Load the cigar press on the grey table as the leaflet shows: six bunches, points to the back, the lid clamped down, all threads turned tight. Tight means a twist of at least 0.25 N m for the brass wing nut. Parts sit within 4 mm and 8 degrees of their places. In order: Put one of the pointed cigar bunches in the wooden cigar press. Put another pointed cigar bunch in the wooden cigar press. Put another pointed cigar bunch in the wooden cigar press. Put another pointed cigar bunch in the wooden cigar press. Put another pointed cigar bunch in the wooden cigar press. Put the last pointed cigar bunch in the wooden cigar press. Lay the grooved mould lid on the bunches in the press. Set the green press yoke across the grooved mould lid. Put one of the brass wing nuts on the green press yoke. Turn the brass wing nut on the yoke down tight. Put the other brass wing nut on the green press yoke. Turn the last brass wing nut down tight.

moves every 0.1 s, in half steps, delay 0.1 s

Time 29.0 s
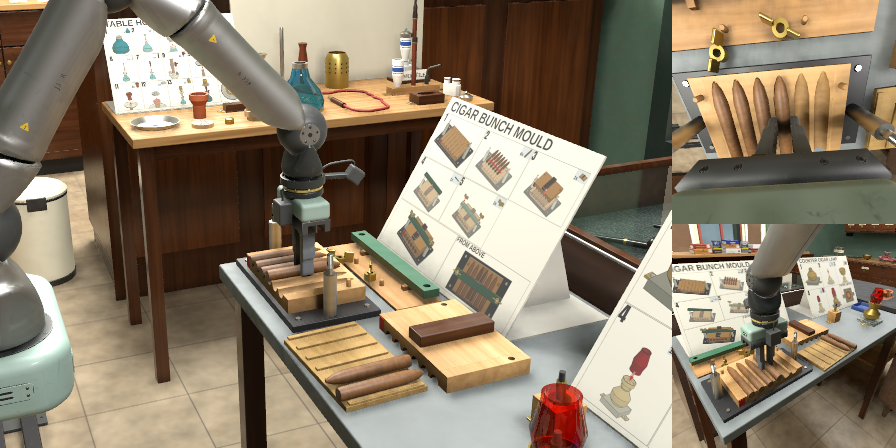C521 R486645576500600500540500408017e422528550

R499500498
R501500497500500500510
R501500497500500500505
R499496503
R499476503
R502448499500502500500
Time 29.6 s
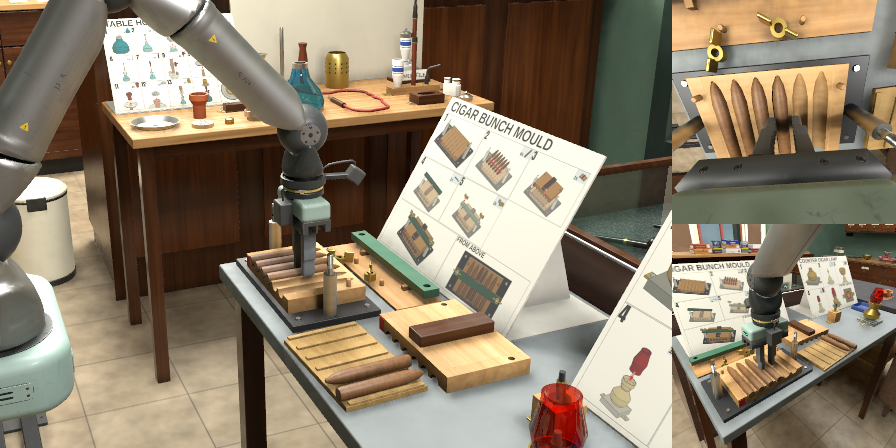C521 R486645575500600500540500408022e422527550

R502422493500510500500
R504410483500522500500
R512424463500548500500
R519452444500572500500
R523478436501582502500
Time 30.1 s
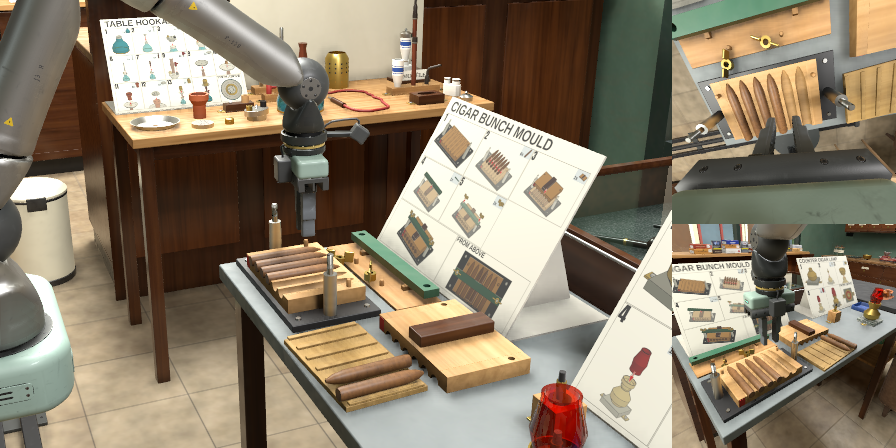C521 R488626571500600500521500402022e413522546

R522494434501584502500
R522500434500584500500
R522500434499584498500
R522500434500584500500
R524500433498584501500
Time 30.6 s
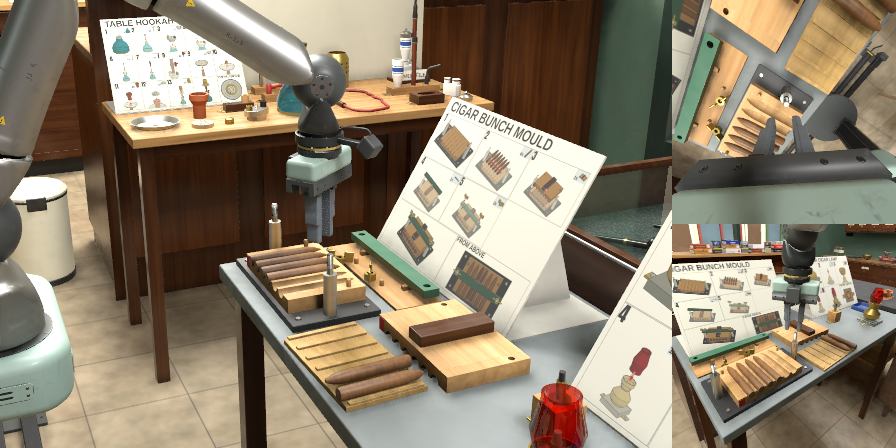C521 R493623555500600500451500413022e414522544

R523500431498586501500
R522500434500584500500e519510506
R520502435500584500500
R521500437500584500500
R522500434499584498500
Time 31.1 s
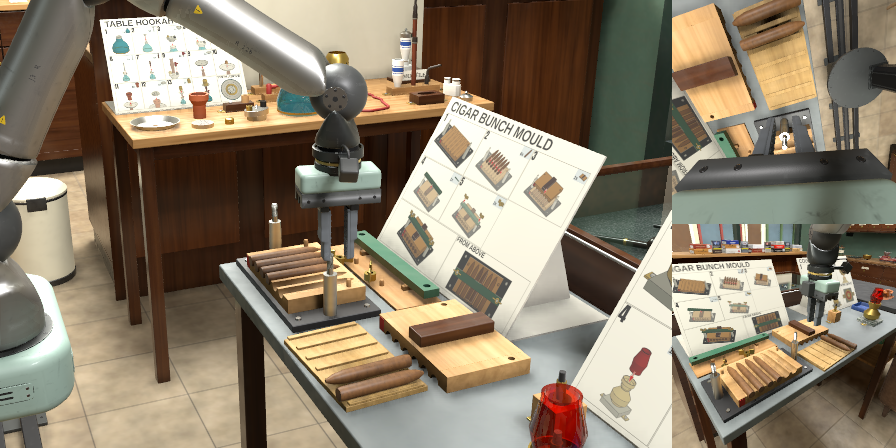C521 R500623535499600500401499484022e419525544

R522500432499584498500
R522500434500584500500
R522504434500584500500
R523518436500584500500
R522538438500578500500
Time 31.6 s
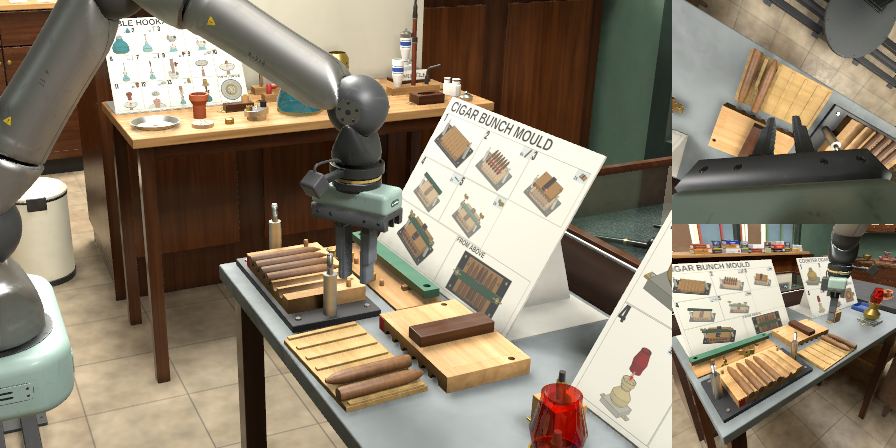C521 R506623516500600500421500561022e428529544

R515566456498556501500
R508584476497532499500
R503576490499514498500
R499554498
R498526501
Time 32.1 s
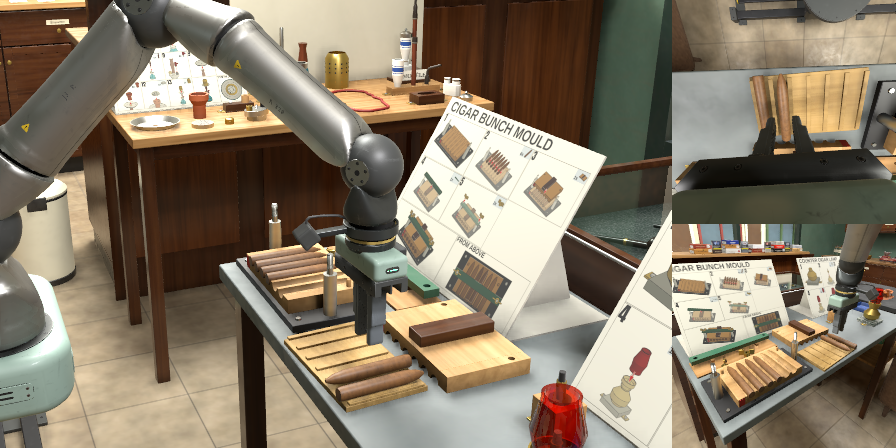C521 R509639506500600500456500590022e440539545

hold
hold
R500500500
R500504500
R500516500
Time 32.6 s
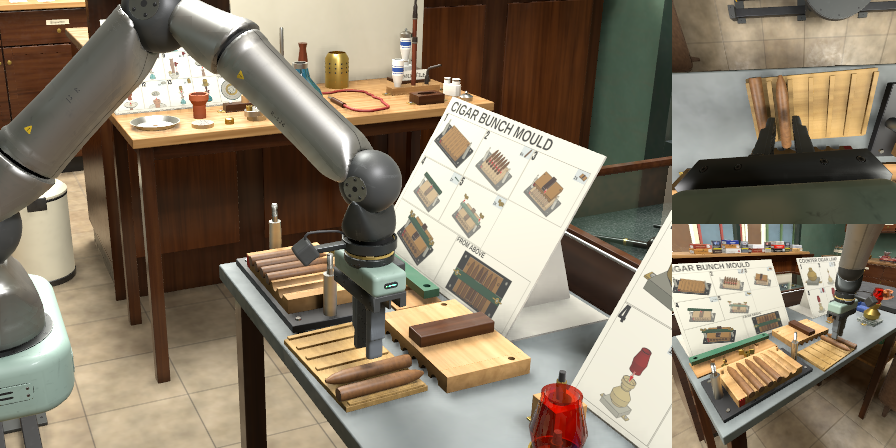C521 R509644506500600500456500590022e441540545

R502530499
R500534500
R500530500
R500518500
hold
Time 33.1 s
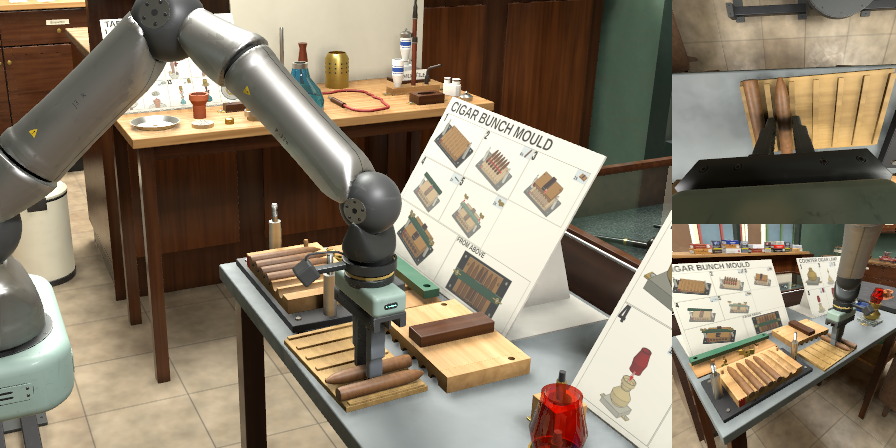C521 R509650506500600500456500590022e444543544

hold
hold
R500500500500500500491
hold
hold
hold
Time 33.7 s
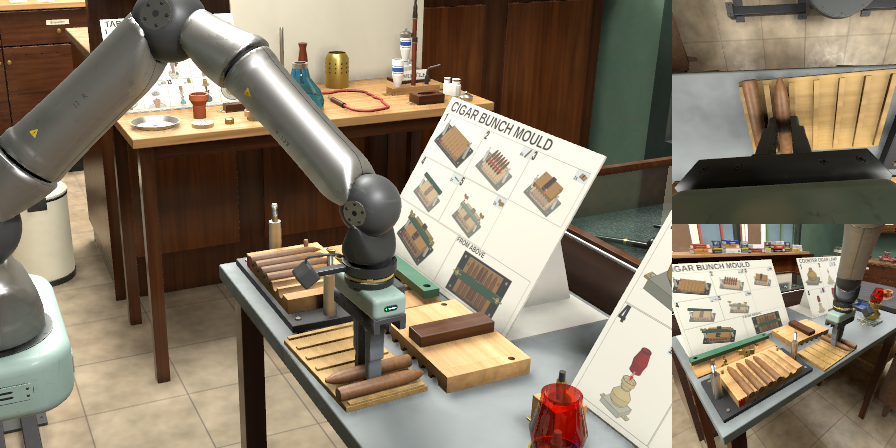C521 R509651506500600500456500590017e444543544

R500494500500500500494
R500474500
R501448502
R501420502
R500404504501496502500
R493400515501476502500
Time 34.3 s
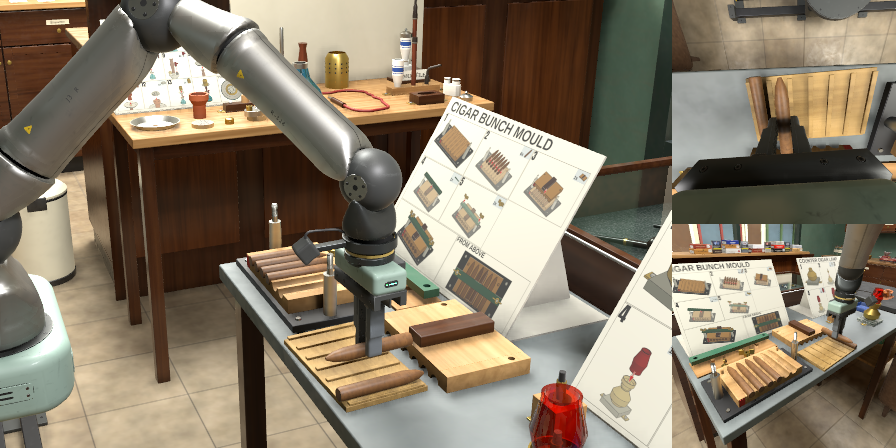C521 R509643506500600500456500590017e440539545

R489412532500454500500
R485442546500436500500
R483474558501422502500
R481494563501416502500
R480500561500414500500
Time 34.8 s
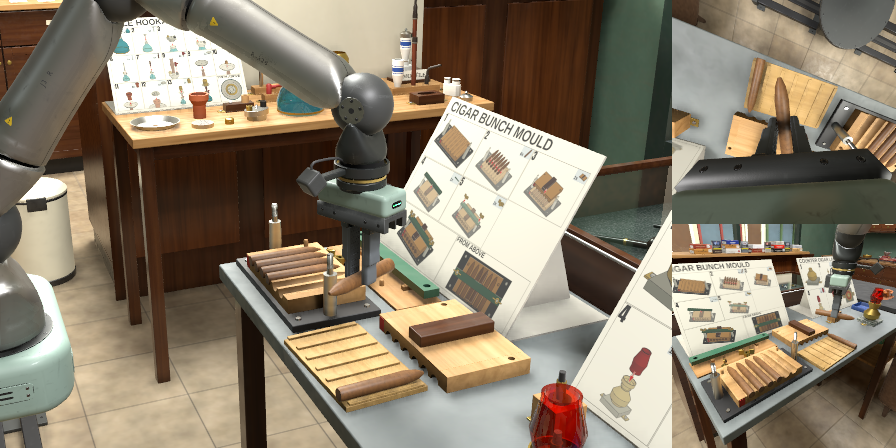C521 R506621516500600500419500559017e427529544

R480500561500416500500
R480500561500416500500
R480500561500414500500
R480500561501414502500
R480500561501416502500
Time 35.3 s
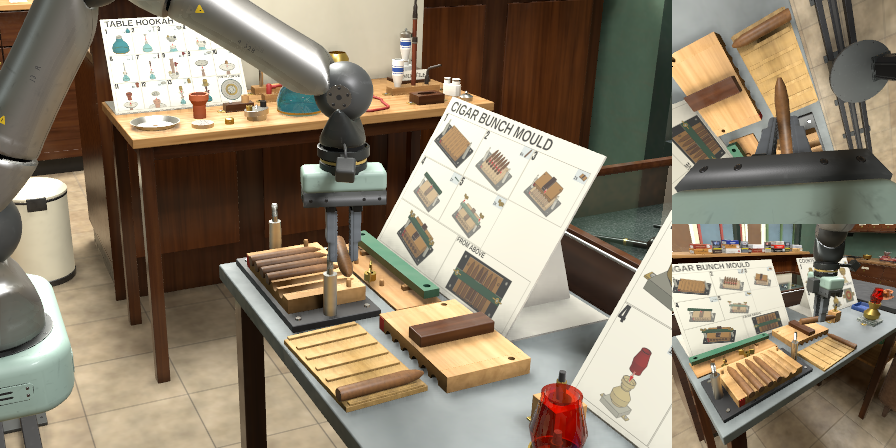C521 R501621533500600500402500481017e419524543

R480500561502416499500
R482498560502416499500
R482500560500416500500
R480500561500414500500
R478500562500414500500
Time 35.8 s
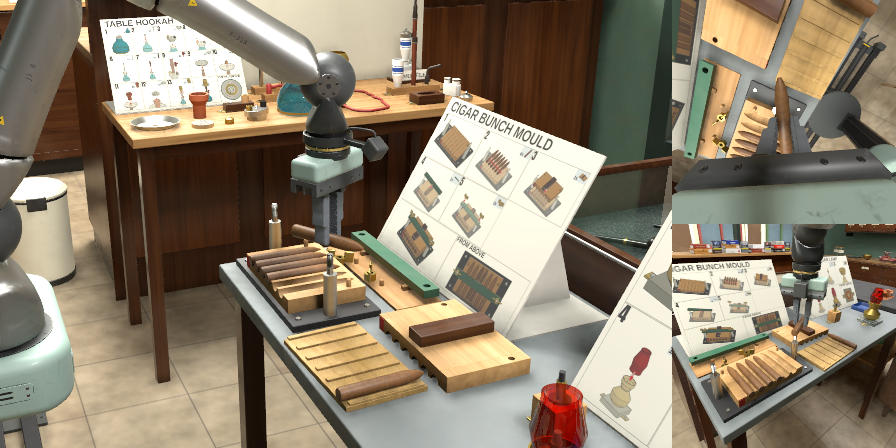C521 R496621550500600500447500415017e415522543

R480504561501416502500
R482512560501418502500
R484540553500426500500
R485570544500438500500
R491586527500462500500
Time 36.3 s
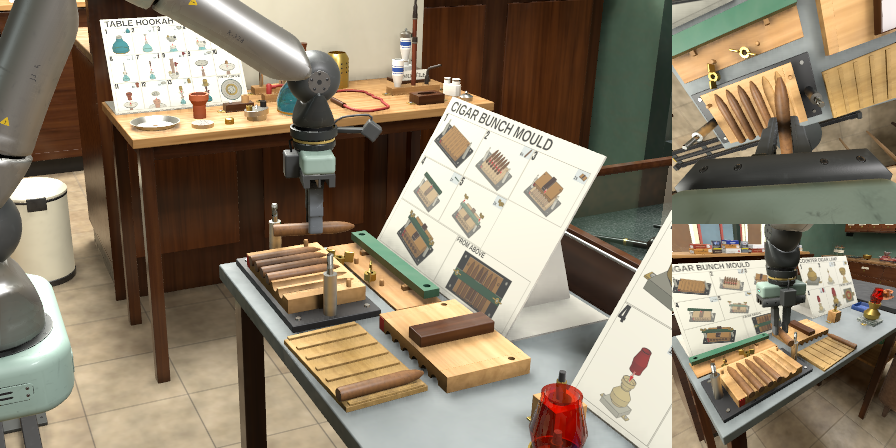C521 R490625566500600500522500403017e414522545

R497586510502486499500
R501566502
R500544500
R499520498
R499506498
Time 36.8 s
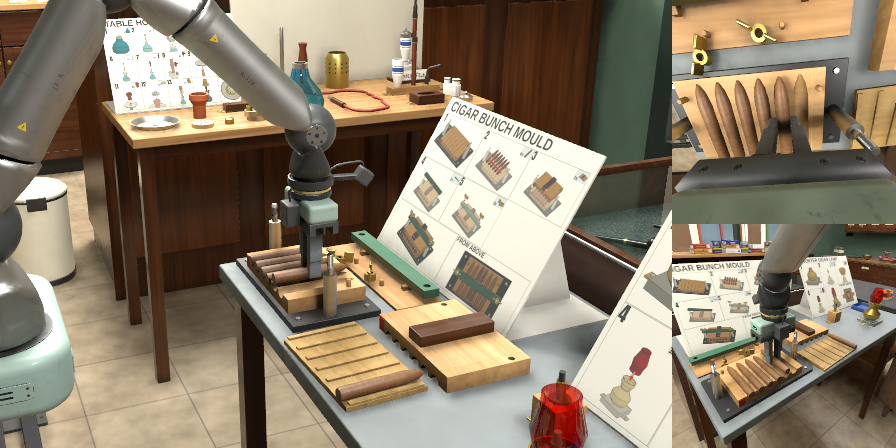C521 R489645570500600500539501408017e423528549

hold
hold
hold
R501500497500498500510
R501500497500498500505
hold
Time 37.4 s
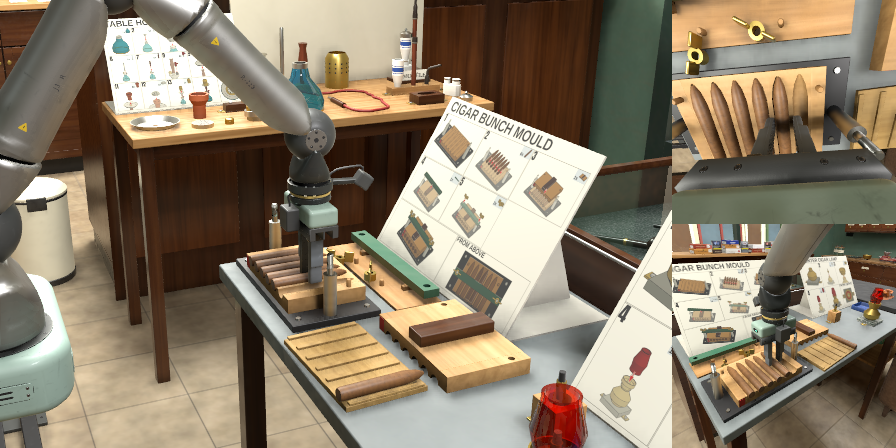C521 R489645569500600500540500408027e424528548

hold
R500496500
R500474500
R501448497
R504422488
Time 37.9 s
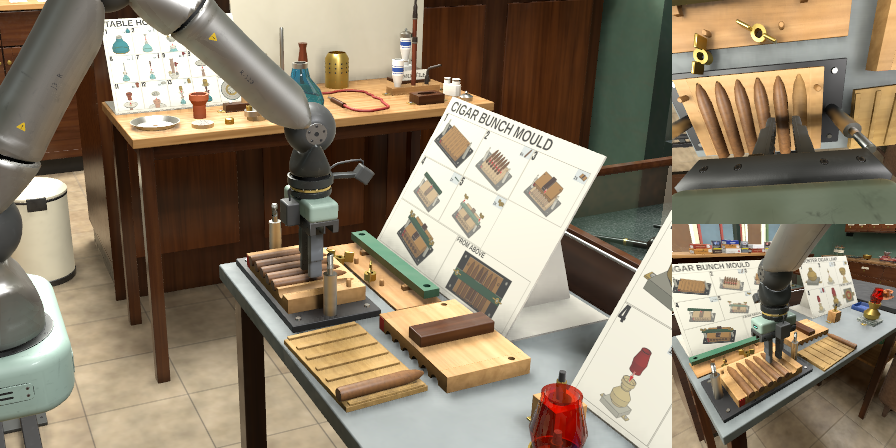C521 R489641569500600500540501408022e422527548

R510410475
R518424446
R527452419
R532478404498498501500
R535494399
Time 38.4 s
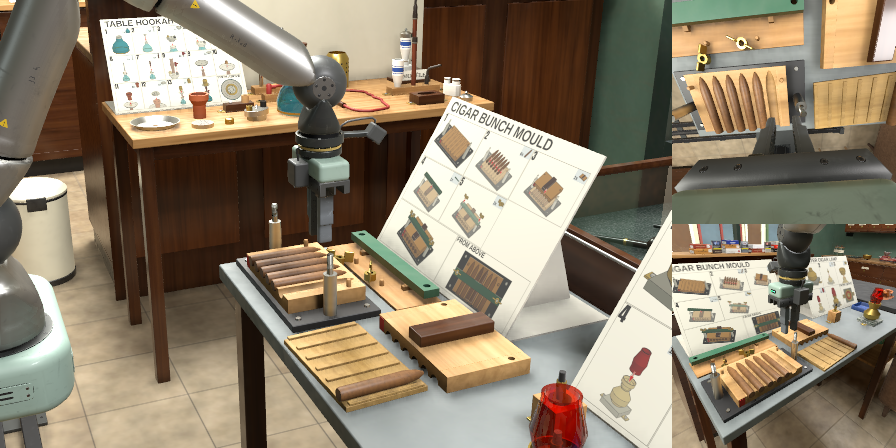C521 R494623555500600500540500408022e415522541

R537500399500498500500
R536500397
R534502397500498500500
R534502397
R535500399
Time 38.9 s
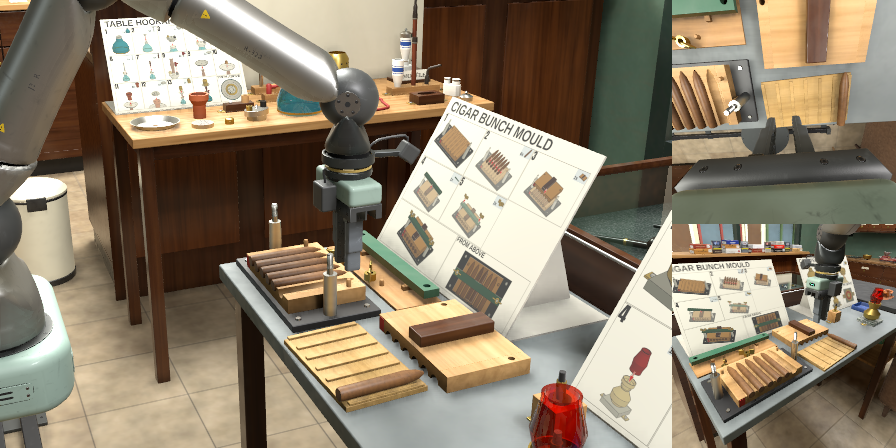C521 R504623527500600500542501409022e422525533

R535502399499498498500
R534518402
R530538410500498500500
R521566437
R512584463
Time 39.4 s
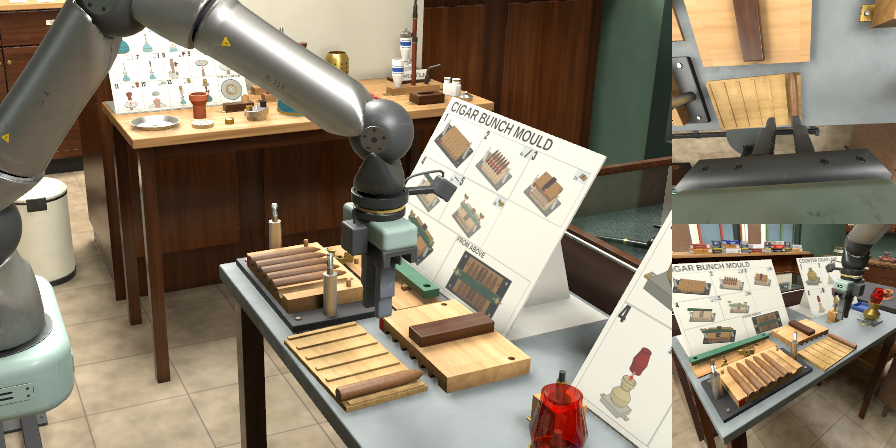C521 R513629501500600501543501410022e432531524

R505574485
R500554496
R498528501
R501508502
hold
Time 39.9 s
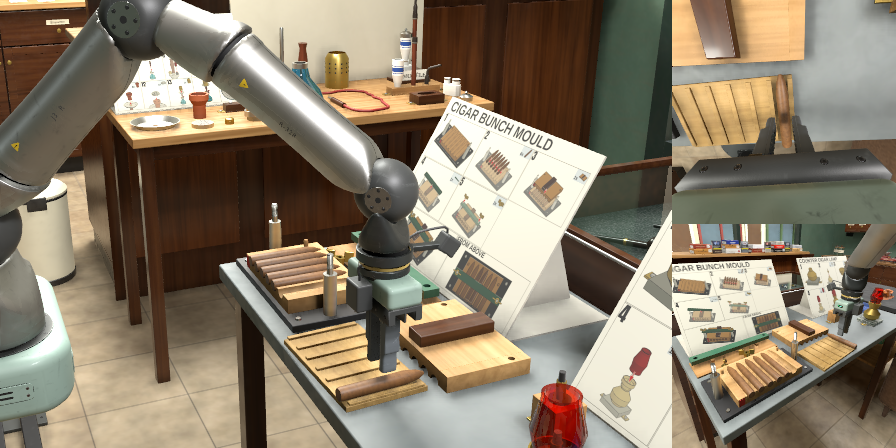C521 R513644498500600501543501410022e440538521

hold
R500516500
R500532500
R500536500498500501500
R500528500
R500516500
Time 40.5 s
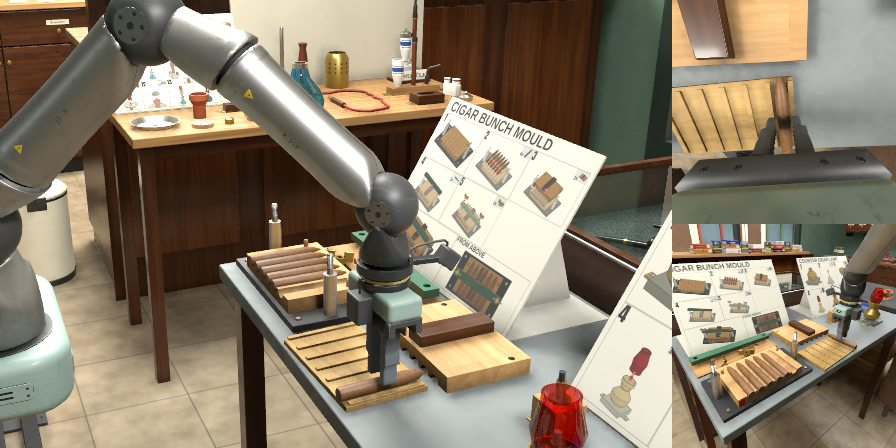C521 R514649498500600500543500410022e442540520

hold
hold
hold
R500500500500500500491
hold
hold
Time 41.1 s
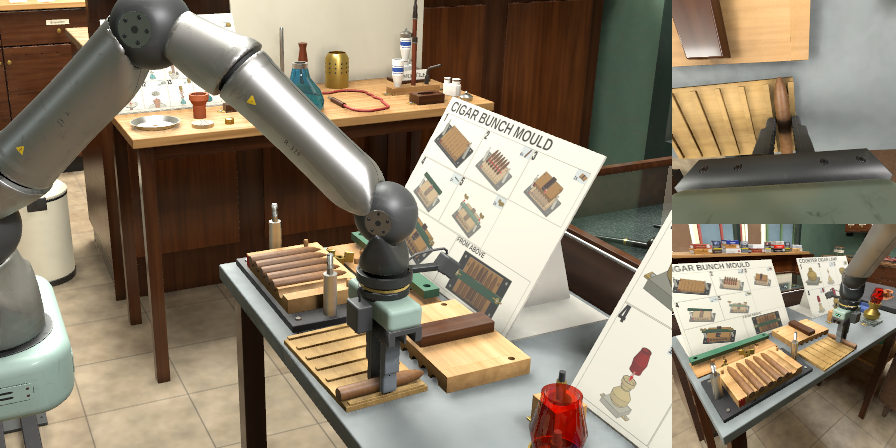C521 R514651498500600500543500410017e443541520

hold
R500488500500500500494
R500464500
R500436500
R500412500
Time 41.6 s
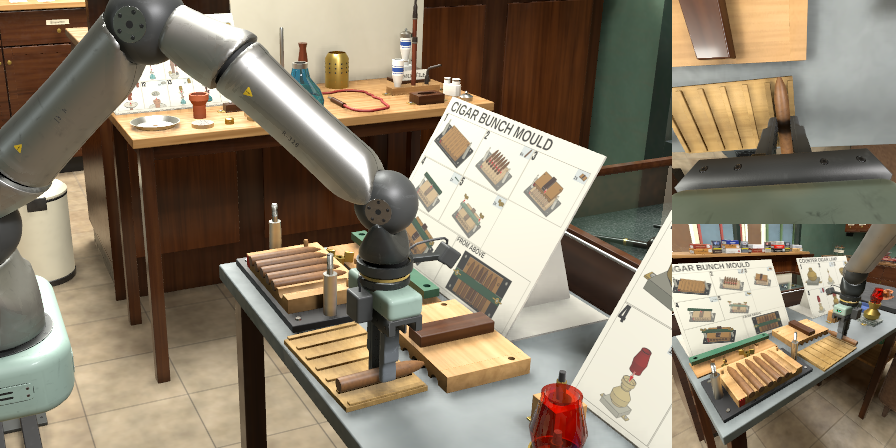C521 R514646498500600500543500410017e441539521

R496404512
R490406529
R482426554
R474456578500502500500
R469480593
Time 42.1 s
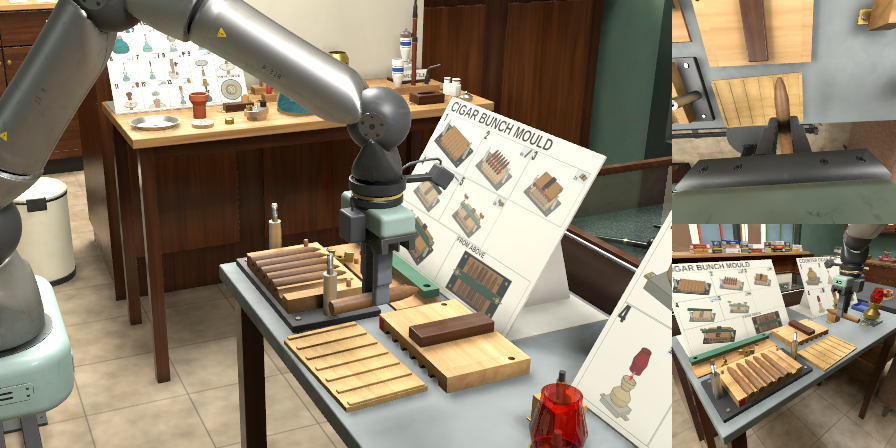C521 R511623506500600499543499410017e430530525

R468492597
R468500597501502502500
R467502600
R467500600502502499500
R466500598
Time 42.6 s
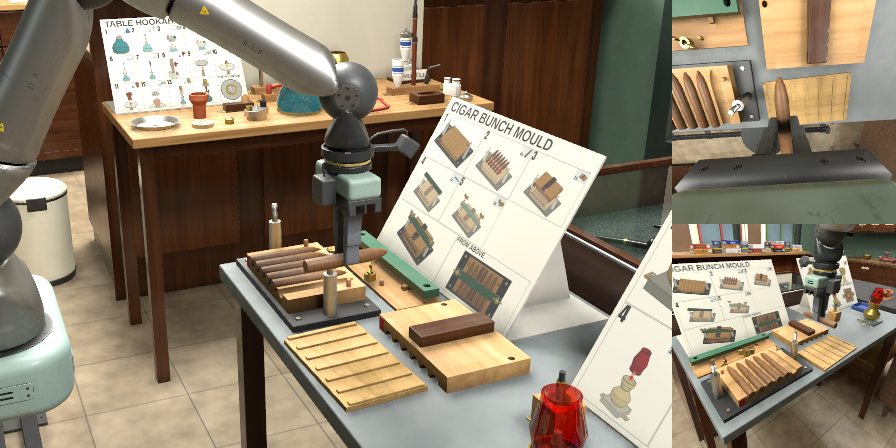C521 R502621534500600499541500409017e421524534

R468502597500502500500
R468510597
R471530588501502502500
R477556569
R485578546
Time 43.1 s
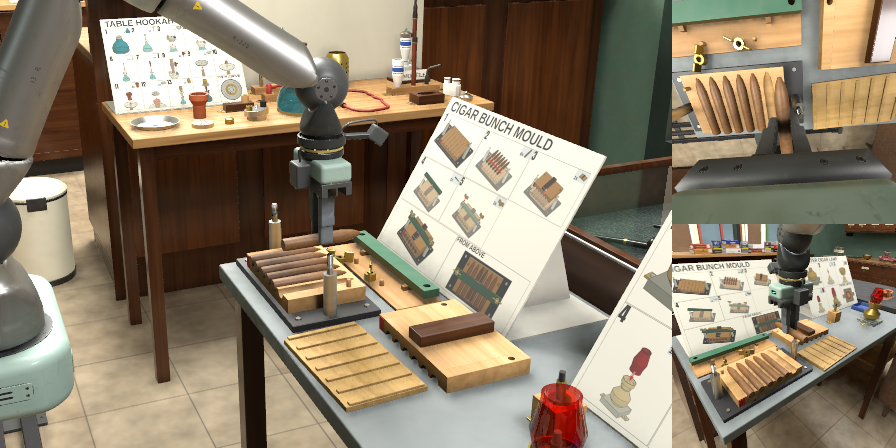C521 R493626559500600500540500408017e416523541

R493586522
R498574505
R498552501
R500530500
hold
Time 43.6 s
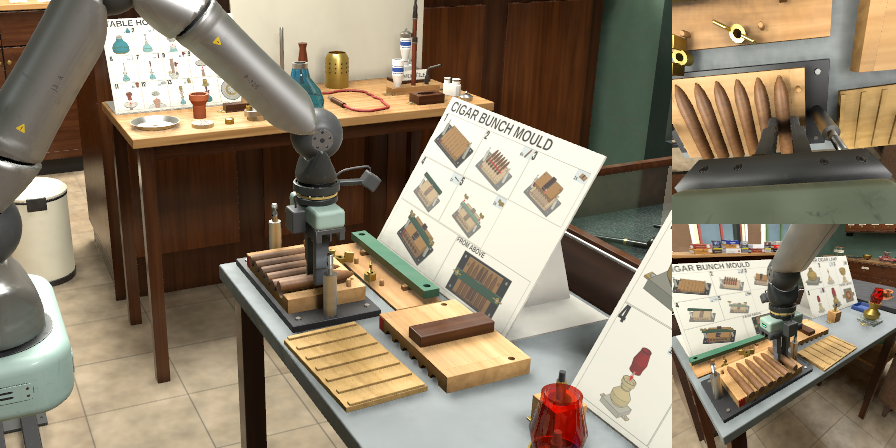C521 R491645563499600500540500408017e424528546

R499502498
hold
hold
R502500499
R501500497500500500510
R501500497499500498505
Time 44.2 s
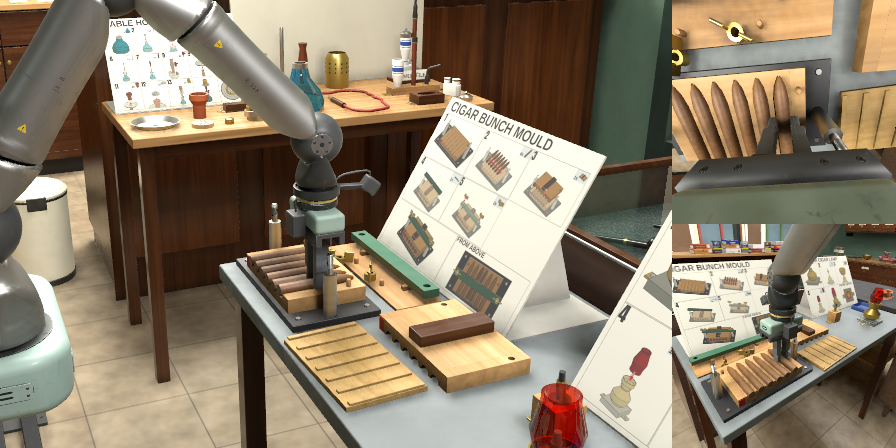C521 R491646563499600500540500408017e425528546

R499496503
R499476503500500500500
R501450502501500502496
R504422499
R510408492500500500510
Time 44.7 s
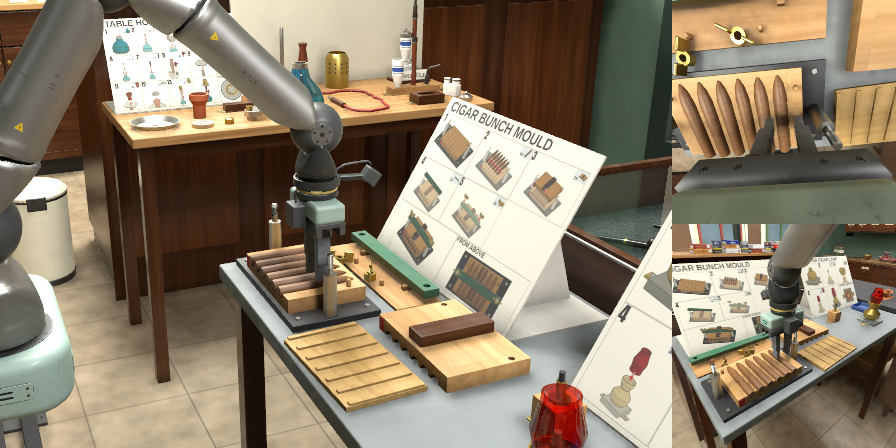C521 R492642563500600500539500408027e422526545

R530414478500500500504
R554432463500500500496
R572462447
R580486440500500500510
R586498438
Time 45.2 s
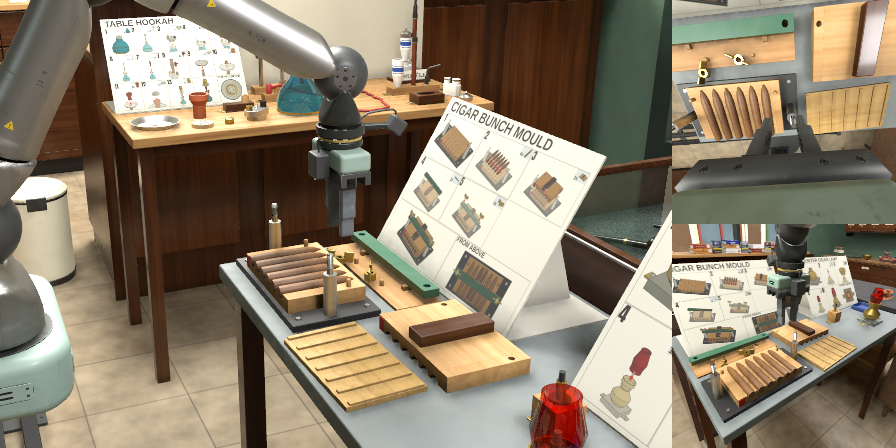C521 R503620555500600500539500408033e421525541

R586500438500500500505
R586500438
R586504438500500500508
R583514441
R578532445
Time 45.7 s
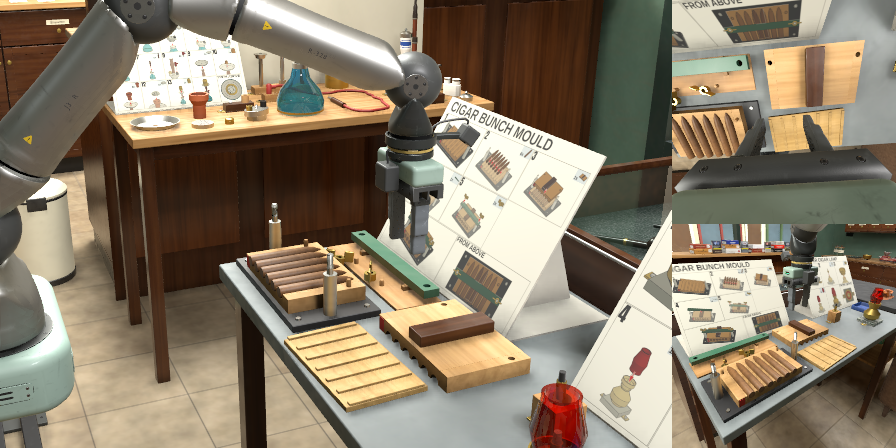C521 R526620538499600500540500408052e439537536

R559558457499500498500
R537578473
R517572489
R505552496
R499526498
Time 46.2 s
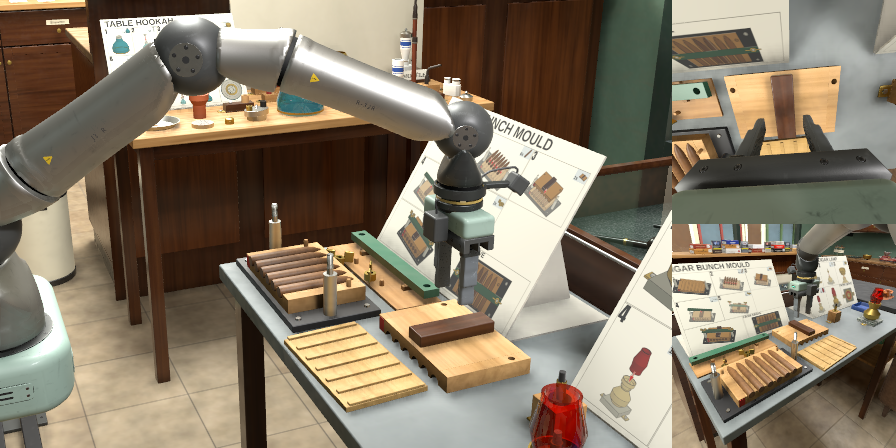C521 R540635528499600500540500408052e453552532

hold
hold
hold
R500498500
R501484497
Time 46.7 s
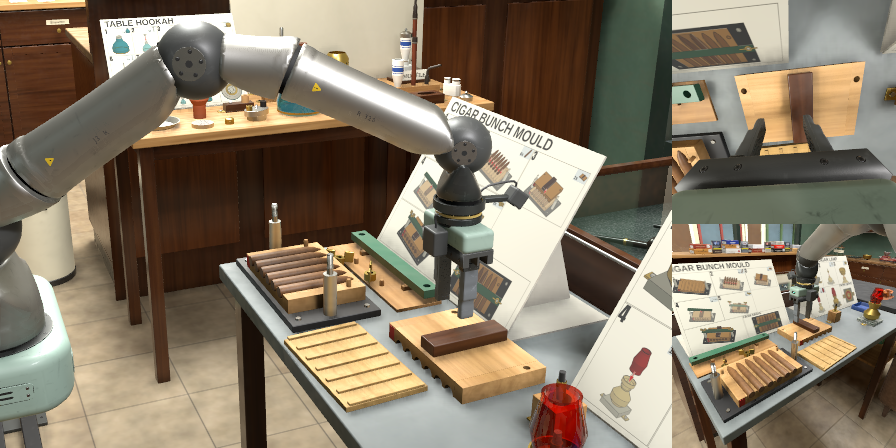C521 R540638528500600500540500408052e454553532

R505472492
R514482475500498500500
R520502463500496500500
R515518471
R507522489
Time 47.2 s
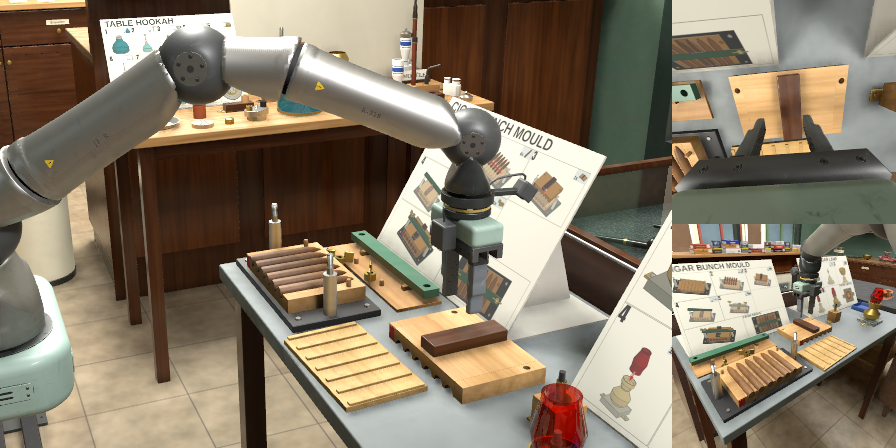C521 R543635523500600500541500409052e455554530

R502516499
hold
R500500500
hold
R500504500
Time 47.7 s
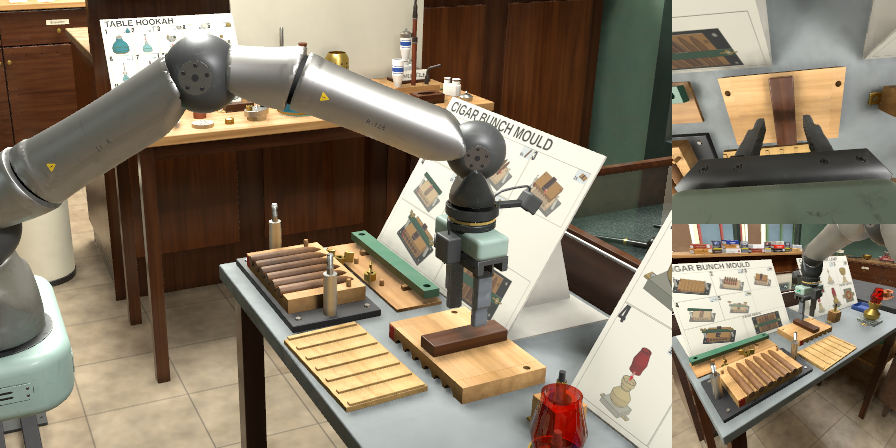C521 R544638522500600500541500409052e456556529

R500522500
R500542500e509514507
R499546498
R500538500
R500522500
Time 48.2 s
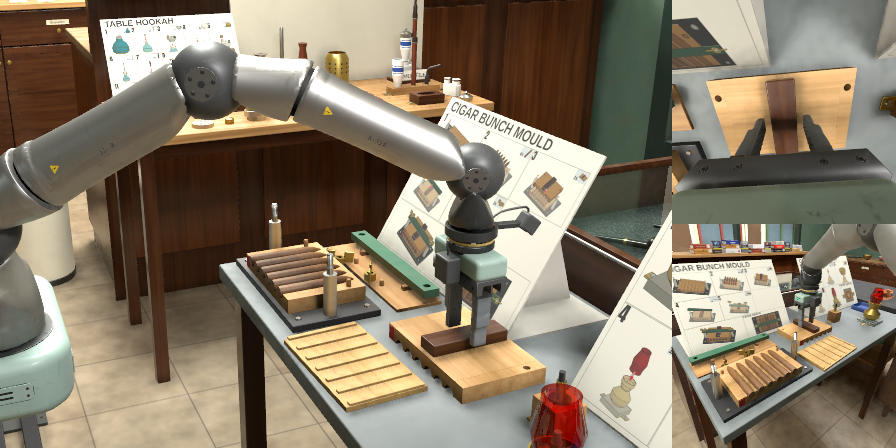C521 R544646521500600500541500409052e458559530

hold
hold
hold
R500500500500500500474
hold
hold
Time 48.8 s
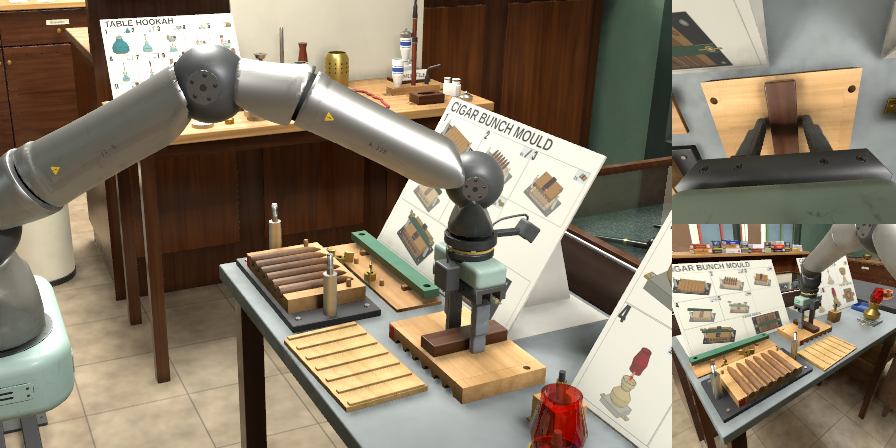C521 R544648522500600500541500409037e459560530

hold
R500496500
R500474500
R500446500
R499418498
R500400500
